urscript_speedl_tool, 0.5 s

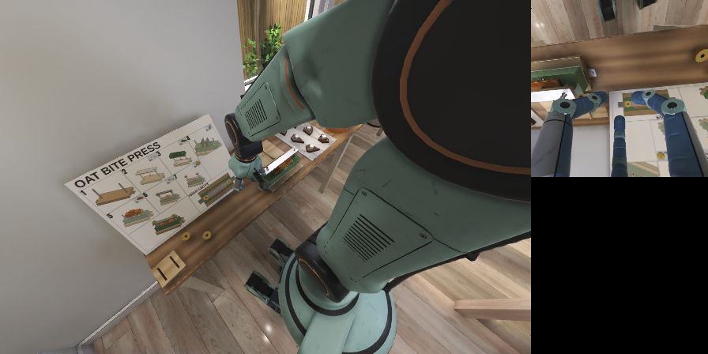R -70 484 347, -12 98 16, -99 -10 -14, 40, tips 0 -28 147, 24 14 146, -23 14 147. Base. Camera 628, 0 81 59, 100 0 0

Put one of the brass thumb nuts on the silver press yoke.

speedl(in_tool([0.140, 0.171, 0.023, -0.04, 0.18, -1.18]), a=5)
rq_move(183)
set_thumb([0.000, 0.000, 0.000])
set_index([0.000, 0.000, 0.000])
set_middle([0.000, 0.000, 0.000])
set_base([0.000, 0.000, 0.000])
